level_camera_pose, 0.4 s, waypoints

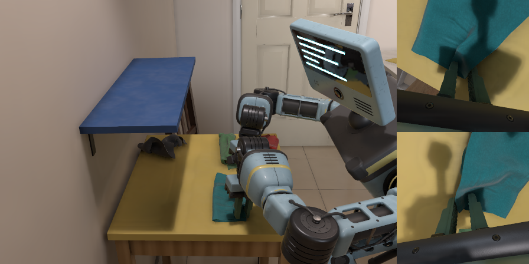R 119 694 1097, -13 99 0, -91 -12 -39, 19. L 93 697 893, -13 99 0, 96 13 26, 18. Base. Camera 715, -2 44 90, 100 5 0
R530673524487599500409488461019 L523674473487599500596513526018 B500500500

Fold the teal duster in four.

R534673524487599500409488461019 L528674473487599500596513526018
